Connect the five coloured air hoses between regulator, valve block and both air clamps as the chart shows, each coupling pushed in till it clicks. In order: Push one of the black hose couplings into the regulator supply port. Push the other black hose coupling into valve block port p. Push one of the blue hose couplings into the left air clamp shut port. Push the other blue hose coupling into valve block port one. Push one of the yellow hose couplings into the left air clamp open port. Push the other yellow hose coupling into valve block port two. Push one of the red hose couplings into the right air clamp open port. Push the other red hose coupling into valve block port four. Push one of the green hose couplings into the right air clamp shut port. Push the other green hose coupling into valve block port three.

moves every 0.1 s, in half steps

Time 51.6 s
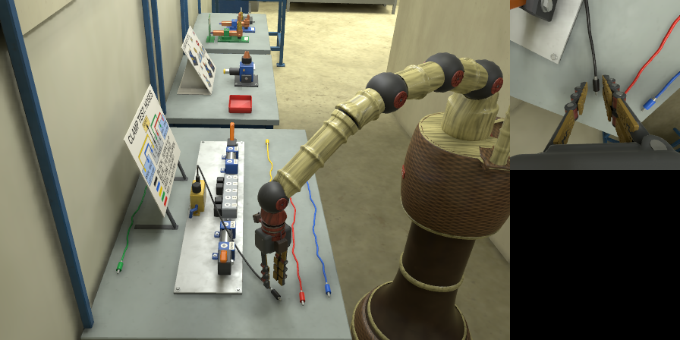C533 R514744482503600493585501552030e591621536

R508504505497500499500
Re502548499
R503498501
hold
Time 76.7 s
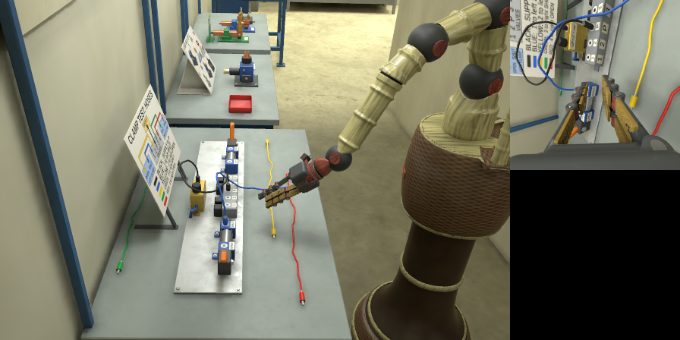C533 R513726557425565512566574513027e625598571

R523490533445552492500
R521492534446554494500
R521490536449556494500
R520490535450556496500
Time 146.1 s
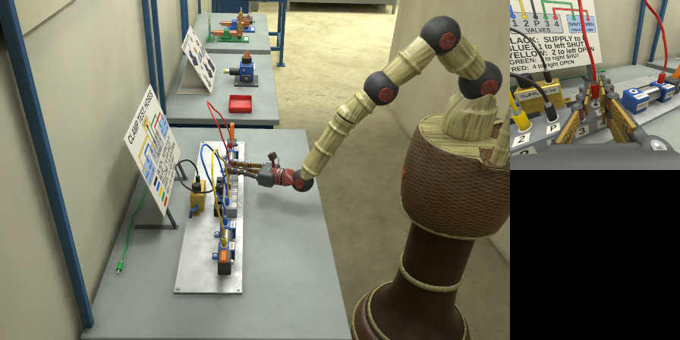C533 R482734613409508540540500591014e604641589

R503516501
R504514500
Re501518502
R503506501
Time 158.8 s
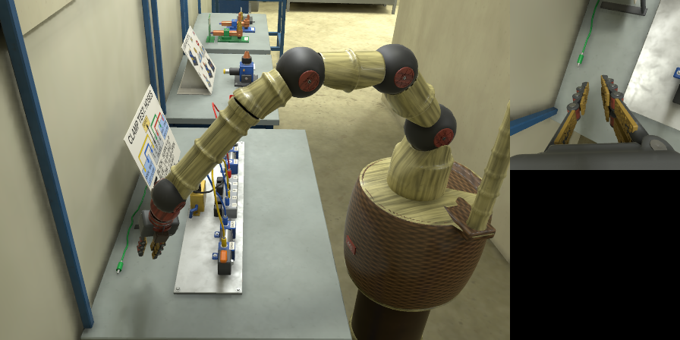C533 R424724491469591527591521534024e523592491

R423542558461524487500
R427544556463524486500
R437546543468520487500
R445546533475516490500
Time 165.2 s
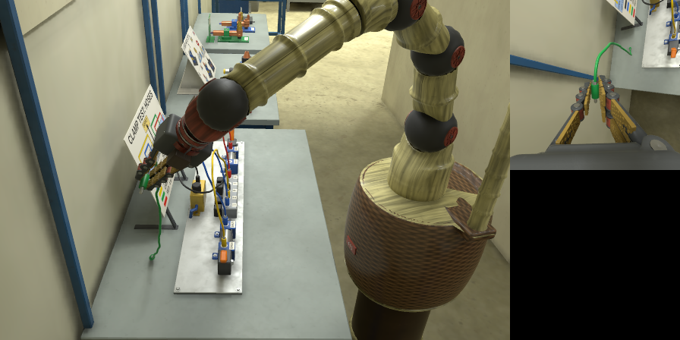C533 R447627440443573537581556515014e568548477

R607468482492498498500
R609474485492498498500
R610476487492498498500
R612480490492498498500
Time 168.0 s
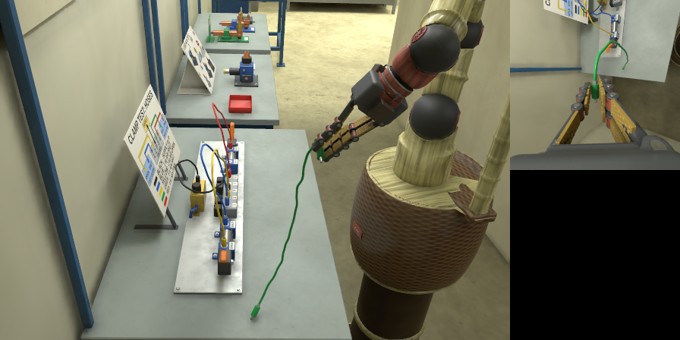C533 R535617456442580516581558508014e624530532

B467456500
B466456500
B467457499
B470460499
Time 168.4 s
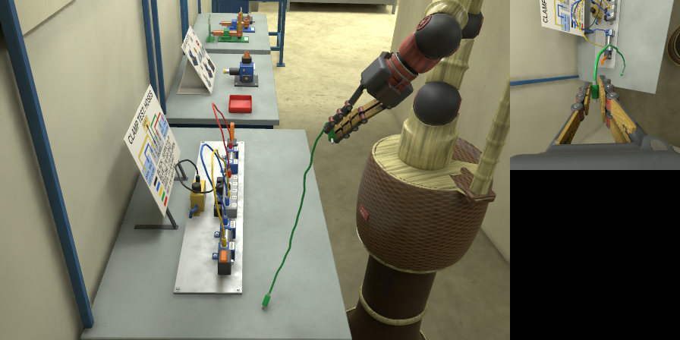C533 R544618476442580516581558508014e633530552

B474464500
B477470500
B482477500
B488484500
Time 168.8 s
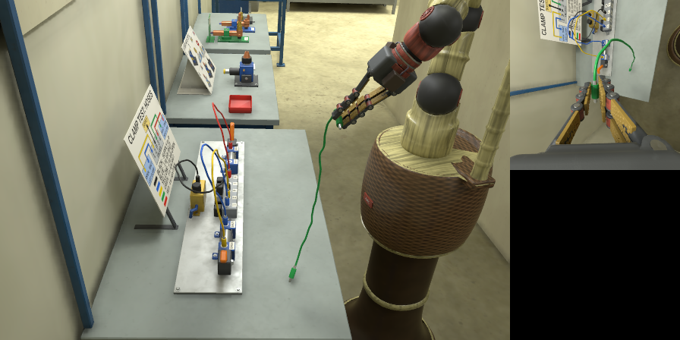C533 R551617492442580516581558508014e639530566

B494492500
hold
hold
hold
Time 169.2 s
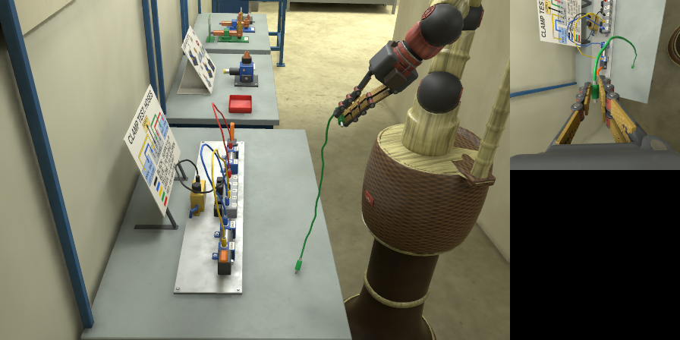C533 R552618493442580516581558508014e640530569

hold
hold
hold
hold
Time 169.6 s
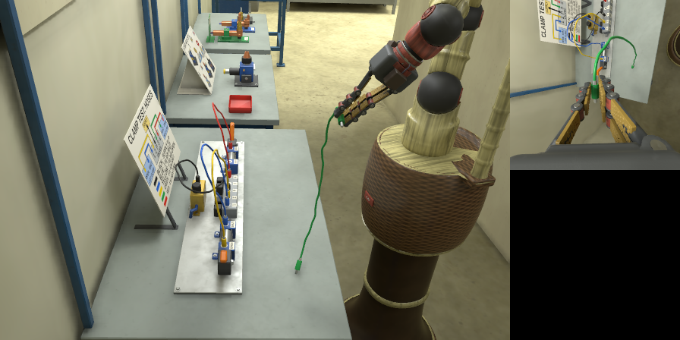C533 R552618494442580516581558508014e641530570

hold
R490516514504498500500
R477538527510494496500
R463560543516492495500
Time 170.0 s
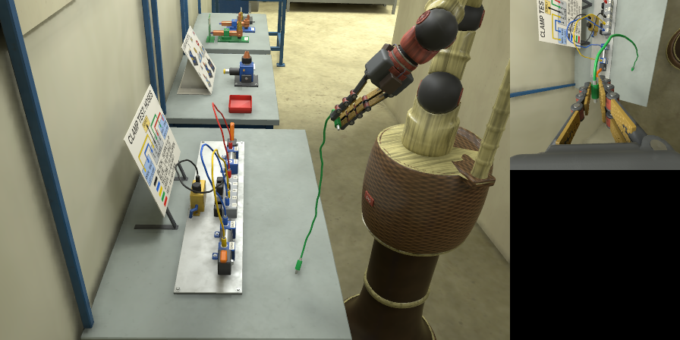C533 R549622496443580518582556511014e640531568

R454572551517490494500
R452582554519490493500
R452582554520488494500
R453584556520488494500
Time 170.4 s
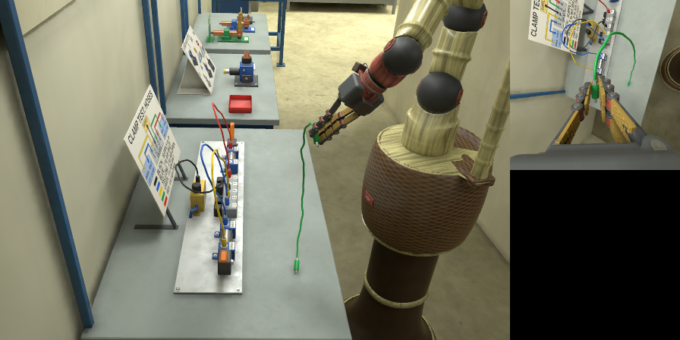C533 R539639506446580525584549525014e633533561

R454582558519488493500
R457582563521490492500
R459580566521490492500
R462578571520490490500
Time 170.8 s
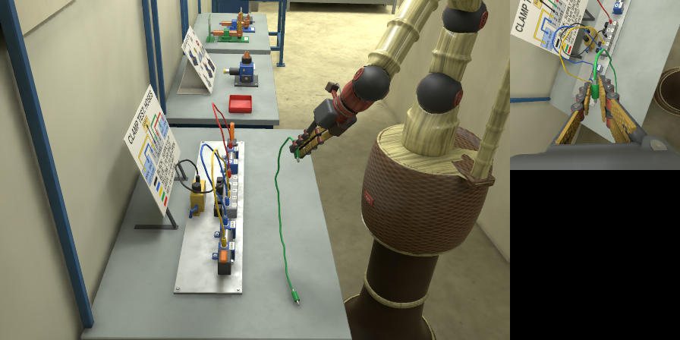C533 R529657518449580533584538538014e623537553

R468576577517490489500
R476574582517490489500
R482570587517490486500
R490566592517492486500
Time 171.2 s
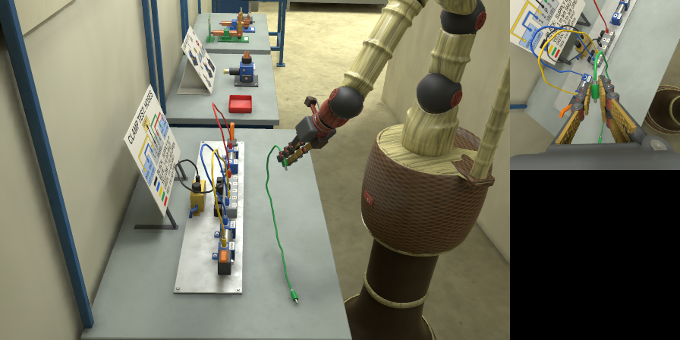C533 R522674535454580539584525548014e612542550

R495562596516494488500
R499558598515494486500
R500552600514494484500
R500548604514496484500
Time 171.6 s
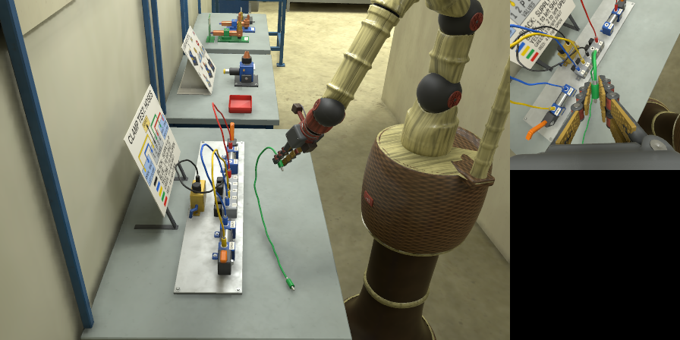C533 R521687555462580546584510553014e602546551

R499544607514496484500
R499538610514496484500
R497532611514494484500
R497526611513494483500
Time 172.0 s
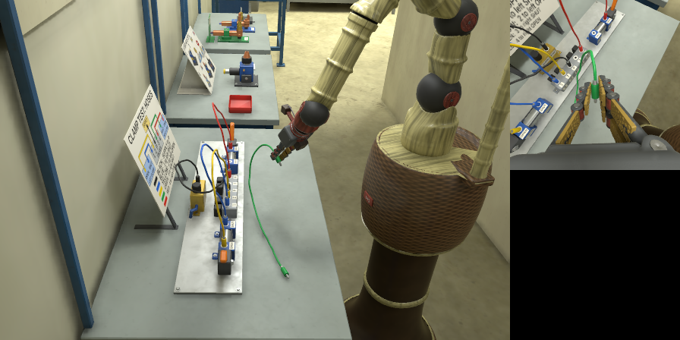C533 R520696578470580552582494556014e592551557

R495522612513496483500
R489518614514496484500
R484518612513494487500
R474520609515490498500
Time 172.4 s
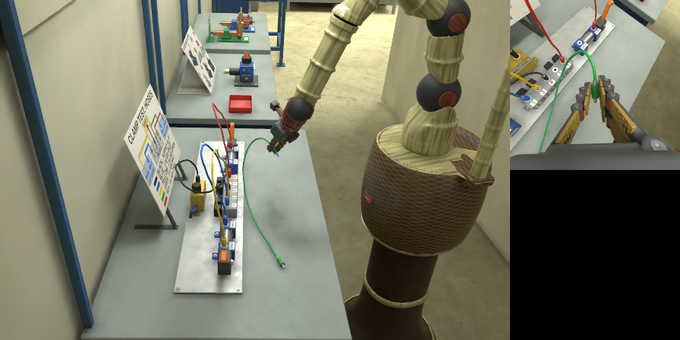C533 R518702601478579557578479558014e583555566

R464526604518486510500
R452532588523482525500
R441532571525480539500
R431536551528476551500
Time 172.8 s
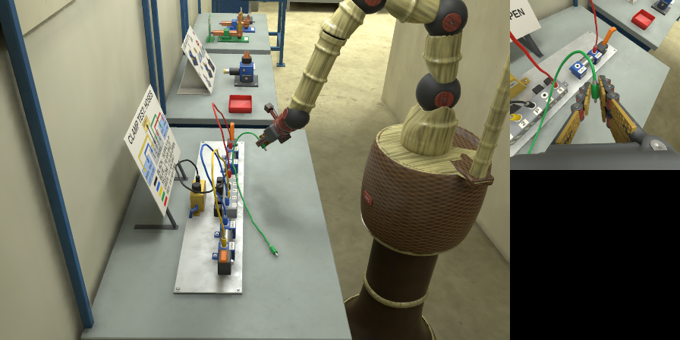C533 R508709621461566565575481564014e578568574

R424540537529472560500
R422542526528472563500
R425540524527476557500
R435538525524482549500
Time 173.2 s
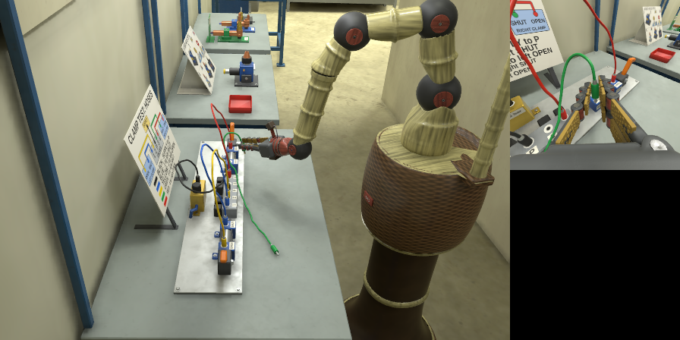C533 R491718629431530566568495574014e570598580

R444538528522486538500
R456536531518492529500
R462532529513496520500
R474522519508498512500
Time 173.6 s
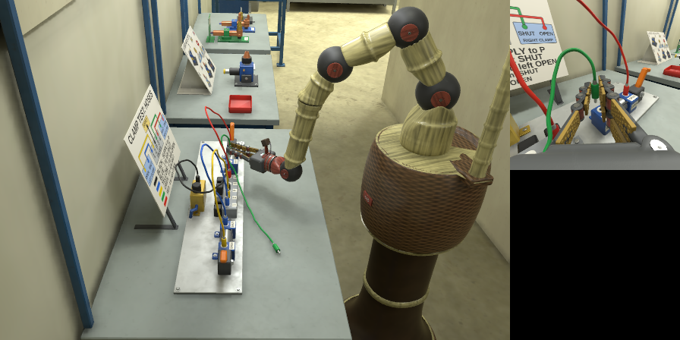C533 R481727636423505564564499577014e563623586

R489508505
R499496498501500502500
hold
hold
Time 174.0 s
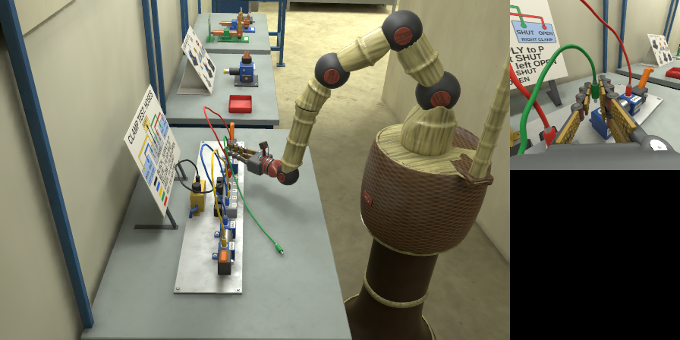C533 R479728637423503564564499577014e563626587

R502496499
hold
R502494496
hold
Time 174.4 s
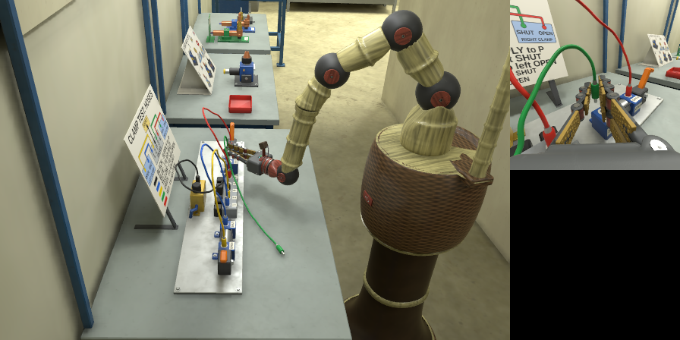C533 R479728637423503564564499577014e563626587

hold
hold
hold
R516488488496500498500
